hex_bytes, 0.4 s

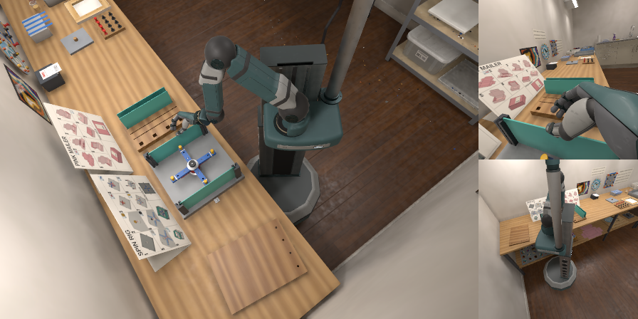R -382 1126 681, -64 64 -42, -57 -2 82, 20, tips 15 29 125, 24 64 126, 7 64 125. Base. Camera 2100, -7 90 42, 100 8 0

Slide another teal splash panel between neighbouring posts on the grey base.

8FFC109097D46C481BC8F800800800800800800800800800800800800
